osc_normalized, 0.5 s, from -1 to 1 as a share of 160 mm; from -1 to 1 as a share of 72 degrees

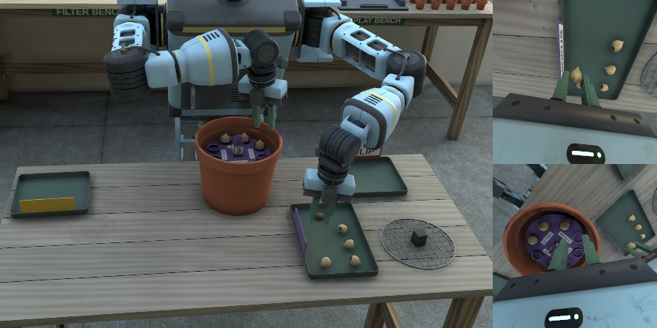R 354 67 986, 0 12 -99, 52 85 10, 28. L 579 173 858, 0 -10 -100, 18 98 -9, 23. Base. Camera 1642 -188 1780, -81 13 -58, 13 99 5

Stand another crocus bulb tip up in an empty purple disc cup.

[0.570, 0.110, 0.107, 0.437, -0.129, 0.273, 0.36, -0.407, -0.184, 0.667, -0.284, 0.174, 0.563, 0.64, 0.000, 0.000, 0.000]
